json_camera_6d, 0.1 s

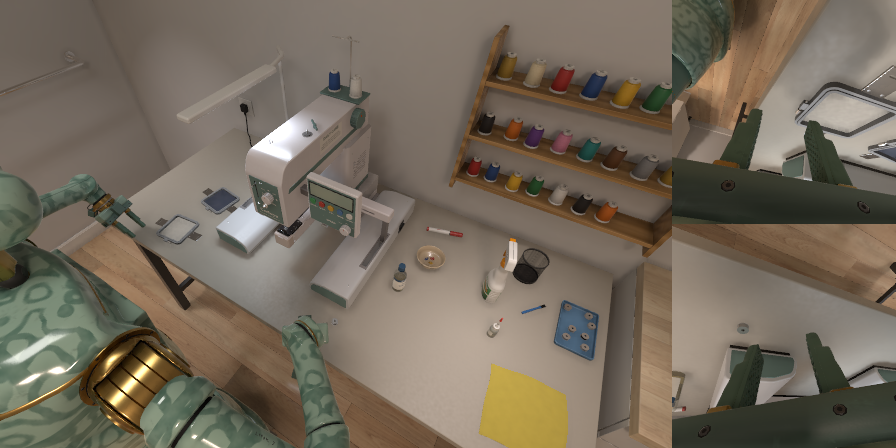R -78 295 939, -3 24 97, -100 6 -4, 44. L -729 20 1252, 56 68 48, 31 -70 64, 43. Base. Camera 1014, -1 -67 -74
{"right": {"position": [-0.078, 0.295, 0.939], "rotation": [0.065, 0.970, -0.235, -0.997, 0.056, -0.043], "gripper": 0.044}, "left": {"position": [-0.729, 0.020, 1.252], "rotation": [-0.769, 0.207, 0.604, 0.314, -0.702, 0.639], "gripper": 0.043}, "base": [0.000, 0.000, 0.000]}

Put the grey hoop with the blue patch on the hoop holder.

{"right": {"position": [-0.077, 0.295, 0.939], "rotation": [0.065, 0.970, -0.235, -0.997, 0.056, -0.044], "gripper": 0.044}, "left": {"position": [-0.729, 0.020, 1.252], "rotation": [-0.769, 0.206, 0.605, 0.314, -0.702, 0.639], "gripper": 0.043}, "base": [0.001, 0.001, -0.003]}
